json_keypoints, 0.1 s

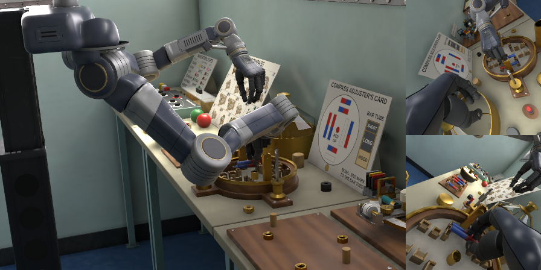R 505 -22 64, 0 26 -97, -1 97 26, 6, tips 15 37 124, 23 59 125, 6 58 125, -10 43 56, -22 42 51. L 572 189 194, 0 0 -100, -34 94 0, 16, tips 15 -31 125, 24 -62 125, 6 -62 125, -10 -40 66, -22 -39 59. Base. Camera -66 -1553 588, 26 93 -26, 96 -28 -6
{"right": {"points": [505.4, -53.0, 180.1, 504.9, -34.9, 60.8, 504.8, -9.7, 67.4], "thumb": [15.3, 37.4, 123.9], "index": [23.3, 58.6, 124.9], "middle": [6.2, 58.4, 124.7], "ring": [-10.0, 43.4, 56.2], "little": [-21.8, 41.8, 50.8]}, "left": {"points": [572.0, 189.4, 313.5, 565.8, 205.7, 193.5, 578.1, 172.1, 193.6], "thumb": [15.1, -31.2, 124.5], "index": [24.0, -62.2, 125.3], "middle": [5.9, -61.9, 125.2], "ring": [-9.9, -39.8, 65.9], "little": [-21.7, -39.4, 59.4]}, "base": [0.0, 0.0, 0.000]}

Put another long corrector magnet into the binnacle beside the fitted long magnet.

{"right": {"points": [505.4, -52.5, 179.5, 504.7, -31.6, 60.9, 504.4, -12.2, 66.0], "thumb": [17.8, 56.1, 116.7], "index": [21.8, 49.6, 121.6], "middle": [6.0, 50.4, 121.1], "ring": [-10.1, 43.6, 56.1], "little": [-21.5, 41.8, 50.7]}, "left": {"points": [572.0, 189.2, 313.5, 565.8, 205.8, 193.5, 578.2, 171.7, 193.6], "thumb": [15.1, -30.8, 124.7], "index": [24.1, -62.2, 125.3], "middle": [5.9, -61.4, 125.2], "ring": [-10.0, -40.1, 65.3], "little": [-21.2, -39.0, 59.4]}, "base": [0.0, 0.2, 0.000]}
